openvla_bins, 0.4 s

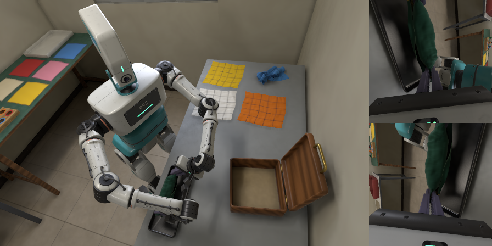R -114 392 966, -51 34 79, 79 55 27, 6. L -49 245 1072, -51 34 79, -79 -55 -27, 7. Base. Camera 1052, -15 -62 -77

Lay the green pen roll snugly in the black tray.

126 136 132 134 109 134 9 122 136 133 134 109 134 10 128 128 128
